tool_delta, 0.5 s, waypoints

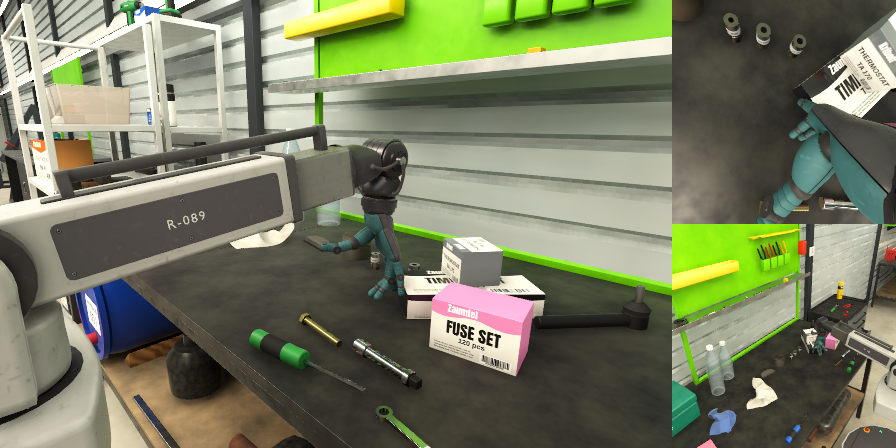R 36 282 711, -63 77 -15, 74 64 20, 93, tips 15 -37 105, 28 143 89, 4 96 123, -12 100 119, -38 119 83. Camera 344, 0 24 97, 100 0 0

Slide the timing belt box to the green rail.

R491544463499499498500t500500501i499498502m500500500r500500500l497502497
